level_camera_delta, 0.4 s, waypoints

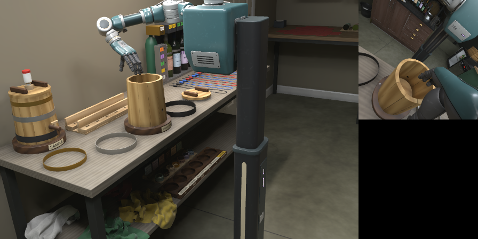R -237 415 1658, 5 100 0, 83 -4 -56, 96, tips 15 -12 123, 21 104 125, 4 106 126, -12 98 123, -29 99 105. Base. Camera 676, -2 37 93, 100 4 0

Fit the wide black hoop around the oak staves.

R497501500500500500500t500500500i500501500m500501500r500508499l501506497 B487494500
